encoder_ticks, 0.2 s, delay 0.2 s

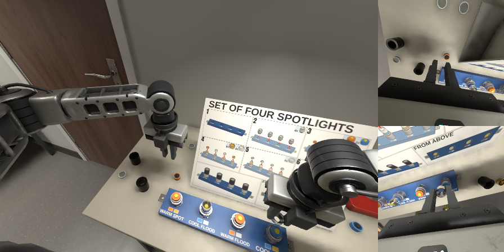R joints 80 49 -94 135 -103 87 -87, 295 -148 111, 0 0 -100, -12 -99 0, 25. L joints 74 46 -82 113 79 -91 64, 394 165 113, -1 0 -100, -5 -100 0, 19. Torso joints 427. Base. Camera 121 23 506, 71 20 -67, 27 -96 0
2955,2603,980,3579,876,3033,1062,25,2888,2569,1113,3338,2942,1014,2772,19,427,0,0,2048

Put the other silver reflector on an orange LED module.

2941,2408,965,3514,858,3041,1156,19,2888,2569,1113,3338,2942,1014,2772,19,427,0,0,2048
